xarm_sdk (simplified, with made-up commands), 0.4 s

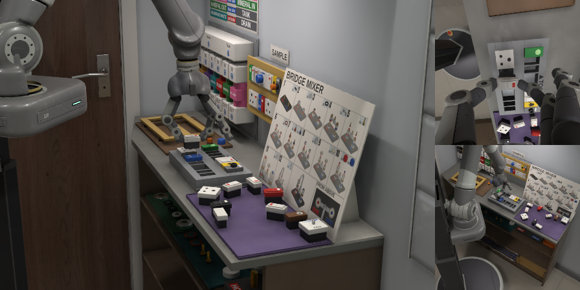R 352 351 103, 3 1 -100, 84 55 3, 39, tips 0 -32 175, 30 98 175, 0 30 177, -30 98 176. Base. Camera 1068 -1284 633, -35 89 -30, 93 36 0
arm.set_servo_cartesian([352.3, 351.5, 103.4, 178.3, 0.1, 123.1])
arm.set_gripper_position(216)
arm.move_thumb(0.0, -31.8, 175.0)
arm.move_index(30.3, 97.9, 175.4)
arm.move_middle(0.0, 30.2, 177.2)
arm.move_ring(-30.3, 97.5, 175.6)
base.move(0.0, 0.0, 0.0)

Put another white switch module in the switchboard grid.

arm.set_servo_cartesian([348.5, 355.9, 85.5, 178.1, -0.1, 124.7])
arm.set_gripper_position(132)
arm.move_thumb(0.0, -12.2, 169.0)
arm.move_index(30.3, 98.0, 175.3)
arm.move_middle(0.0, 0.6, 166.6)
arm.move_ring(-30.3, 97.7, 175.5)
base.move(0.2, 0.0, 0.0)
